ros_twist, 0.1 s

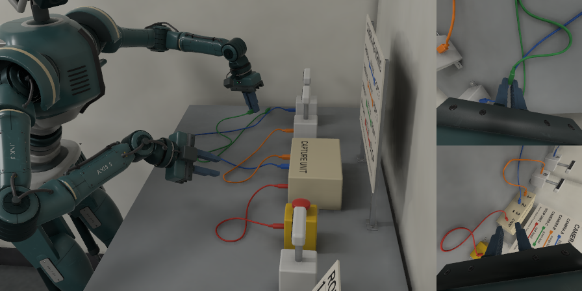R 468 -119 974, 72 51 -47, -3 70 71, 26. L 507 397 919, 27 4 -96, -77 60 -19, 8. Base. Camera 704 -1265 1587, -17 89 -43, 98 17 -5

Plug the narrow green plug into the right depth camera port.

right_twist: {linear: {x: 0.005, y: 0.016, z: -0.011}, angular: {x: 0.00, y: 0.00, z: 0.00}}
right_gripper: {position: 0.026}
left_twist: {linear: {x: -0.004, y: -0.270, z: 0.011}, angular: {x: -0.26, y: -0.28, z: -0.54}}
left_gripper: {position: 0.000}
cmd_vel: {linear: {x: 0.000, y: 0.000}, angular: {z: 0.00}}
